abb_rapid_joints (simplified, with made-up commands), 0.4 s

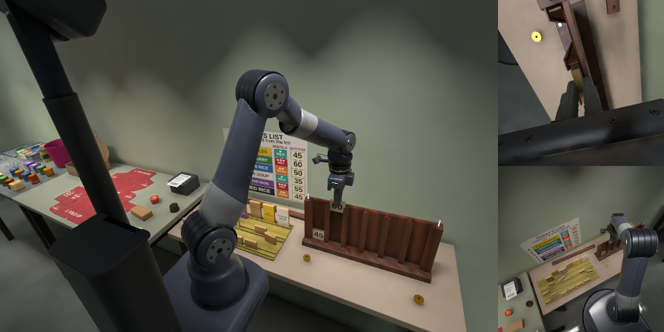R joints 29 36 85 0 58 61, 471 -223 212, 1 -1 -100, 100 0 1, 11. Torso joints 528. Base. Camera -293 -367 764, 75 48 -46, 49 -87 -11
MoveAbsJ [28.5,36.5,84.8,0.0,57.8,61.3], v10, fine, tool0;
g_MoveTo 10.5;
Set_torso [527.6];
Set_base [0.0,0.0,0.0];

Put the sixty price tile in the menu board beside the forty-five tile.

MoveAbsJ [32.2,31.4,95.3,14.0,39.5,47.5], v150, fine, tool0;
g_MoveTo 8.5;
Set_base [-0.2,0.0,0.0];
